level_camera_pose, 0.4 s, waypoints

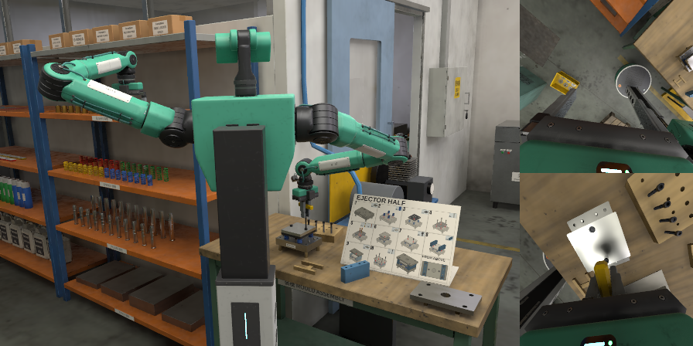R 176 597 1843, 0 100 1, 80 0 59, 15. L -525 131 1786, 0 100 0, 100 0 -10, 110. Base. Camera 773, -1 22 98, 100 4 0
R544649711500600501580500559015 L369533697500600500600500490110 B500500500

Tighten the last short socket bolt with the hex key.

R545649711500600501596500473000
